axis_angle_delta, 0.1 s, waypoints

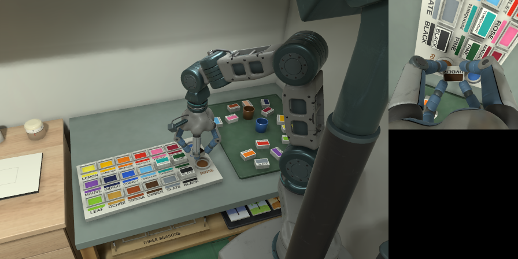R 480 102 72, 0 -1 -100, 90 -44 1, 43, tips 0 -30 156, 30 0 157, 0 32 157, -31 0 157. Base. Camera -250 427 774, 72 -31 -62, -39 -92 0

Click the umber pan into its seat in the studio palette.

position: -2.2 8.9 0.0; rotation: 0.01 0.02 1.00 33.0; gripper: 2.8; thumb: 0.0 1.1 -0.4; index: -1.7 0.0 -0.6; middle: 0.0 -1.7 -0.6; ring: 1.7 0.0 -0.7
base: 0.0 0.0 0.0
